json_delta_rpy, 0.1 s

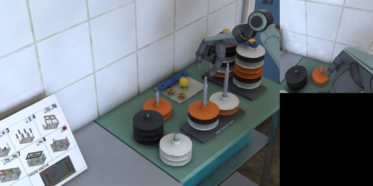R 476 186 289, -7 45 -89, 99 16 1, 25, tips 19 25 149, 20 87 150, 8 53 90, -14 48 80. Base. Camera -613 1113 1213, 70 -41 -59, -53 -85 -3

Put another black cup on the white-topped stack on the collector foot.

{"arm": {"position": {"x": 3.3, "y": 19.9, "z": -1.0}}}
